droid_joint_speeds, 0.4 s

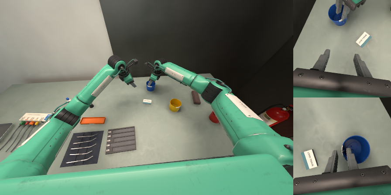R joints 72 20 -73 61 -103 70 147, 782 -87 970, 20 31 -93, 93 -35 8, 22. L joints 57 19 -47 93 -129 90 -22, 688 46 1063, 35 -31 -89, -92 -31 -25, 60. Torso joints 726. Base. Camera 136 -7 1515, 66 -5 -75, -8 -100 0

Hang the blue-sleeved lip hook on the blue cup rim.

[0.22, 0.23, -0.03, 0.55, -0.06, 0.27, -0.05, 0.45, 0.00, 0.00, 0.00, 0.00, 0.00, 0.00, 0.00, 0.45, 0.000, 0.000, 0.000, 0.000]
